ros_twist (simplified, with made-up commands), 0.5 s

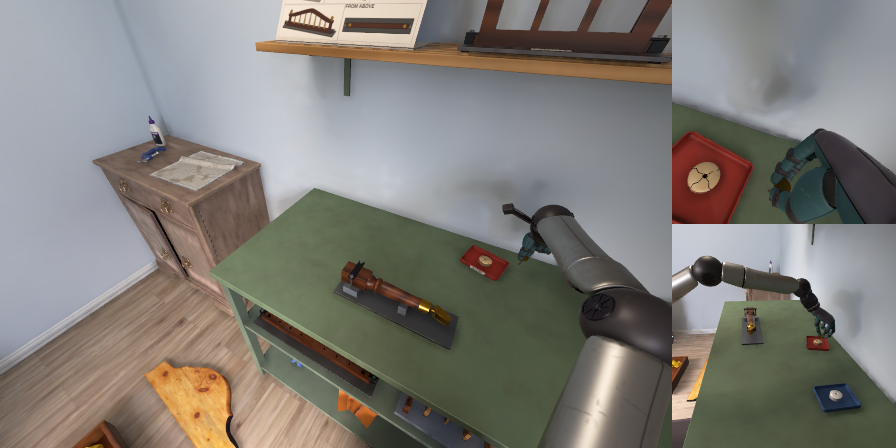R 824 -31 102, 0 4 -100, 93 -36 -1, 7, tips 16 33 124, 23 50 124, 5 61 126, -10 43 56, -22 42 51. Base. Camera 18 196 704, 68 38 -63, 49 -87 0

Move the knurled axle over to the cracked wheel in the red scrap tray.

twist: {linear: {x: 0.028, y: 0.148, z: -0.050}, angular: {x: 0.01, y: -0.01, z: 0.26}}
gripper: {position: 0.000}
thumb: {thumb_x: 0.000, thumb_y: 0.000, thumb_z: 0.000}
index: {index_x: 0.000, index_y: 0.000, index_z: 0.000}
middle: {middle_x: 0.000, middle_y: -0.002, middle_z: -0.002}
ring: {ring_x: 0.000, ring_y: 0.000, ring_z: 0.000}
little: {little_x: 0.000, little_y: 0.000, little_z: 0.000}
cmd_vel: {linear: {x: 0.000, y: 0.000}, angular: {z: 0.000}}
